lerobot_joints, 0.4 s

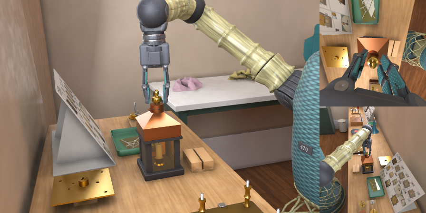R joints 138 37 65 107 -53 -86 -15, 637 -103 237, 0 1 -100, -97 26 0, 38. Torso joints 416. Camera 846 747 462, -24 -93 -28, -97 26 -4
{"j1.pos": 137.6, "j2.pos": 37.1, "j3.pos": 65.1, "j4.pos": 107.1, "j5.pos": -53.1, "j6.pos": -86.2, "j7.pos": -14.6, "grip.pos": 34, "t1.pos": 416.0}

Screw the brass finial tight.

{"j1.pos": 131.0, "j2.pos": 39.1, "j3.pos": 73.6, "j4.pos": 107.2, "j5.pos": -57.3, "j6.pos": -90.9, "j7.pos": -61.1, "grip.pos": 34, "t1.pos": 416.5}
